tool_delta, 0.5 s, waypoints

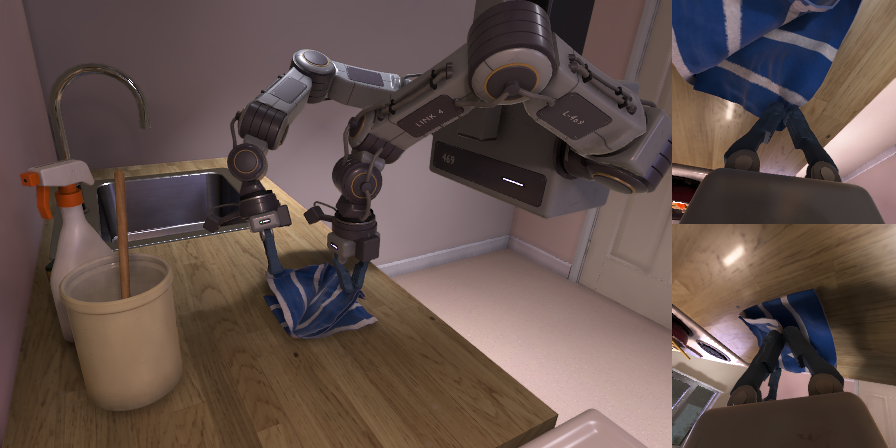R -92 363 655, 28 89 -36, -22 42 88, 1. L 38 371 622, 1 100 0, 81 -1 58, 1. Base. Camera 440, 1 39 92, 100 -3 0

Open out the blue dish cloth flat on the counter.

R440490399478513567499 L449490392488499506504 B500500500
